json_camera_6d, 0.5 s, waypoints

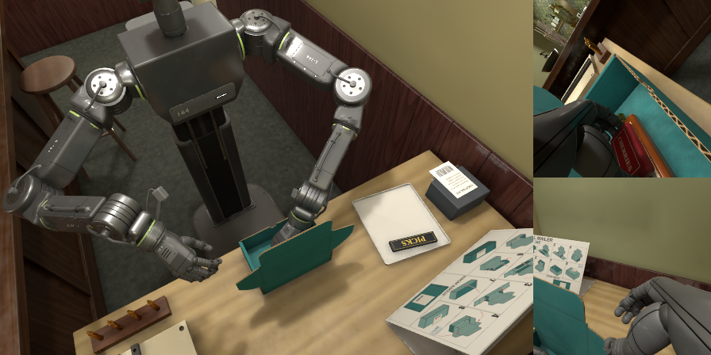R -115 163 726, 62 21 75, 50 63 -59, 26, tips 13 20 105, 18 59 105, 3 59 105, -10 59 102, -23 61 91. L 60 212 994, 20 71 68, 87 -45 22, 61, tips 12 -1 104, 18 -74 105, 3 -75 105, -10 -74 102, -23 -72 92. Base. Camera 1818, -10 -58 -81
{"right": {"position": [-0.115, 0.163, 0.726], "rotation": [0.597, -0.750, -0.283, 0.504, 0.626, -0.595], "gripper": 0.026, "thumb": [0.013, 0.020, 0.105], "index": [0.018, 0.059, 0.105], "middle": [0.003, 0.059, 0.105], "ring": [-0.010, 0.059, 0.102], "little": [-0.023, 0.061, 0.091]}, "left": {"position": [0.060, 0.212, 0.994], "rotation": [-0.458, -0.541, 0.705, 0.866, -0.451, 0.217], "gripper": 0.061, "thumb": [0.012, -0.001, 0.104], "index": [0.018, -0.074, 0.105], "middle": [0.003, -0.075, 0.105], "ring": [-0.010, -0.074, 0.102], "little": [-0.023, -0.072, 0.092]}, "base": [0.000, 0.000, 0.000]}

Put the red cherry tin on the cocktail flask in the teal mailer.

{"right": {"position": [-0.114, 0.164, 0.726], "rotation": [0.598, -0.750, -0.283, 0.505, 0.626, -0.594], "gripper": 0.027, "thumb": [0.013, 0.019, 0.105], "index": [0.018, 0.060, 0.106], "middle": [0.004, 0.059, 0.105], "ring": [-0.010, 0.059, 0.102], "little": [-0.024, 0.060, 0.091]}, "left": {"position": [0.060, 0.211, 0.995], "rotation": [-0.457, -0.542, 0.705, 0.866, -0.453, 0.213], "gripper": 0.067, "thumb": [0.012, 0.003, 0.104], "index": [0.017, -0.077, 0.105], "middle": [0.003, -0.078, 0.105], "ring": [-0.010, -0.077, 0.102], "little": [-0.023, -0.074, 0.092]}, "base": [0.000, 0.000, 0.000]}
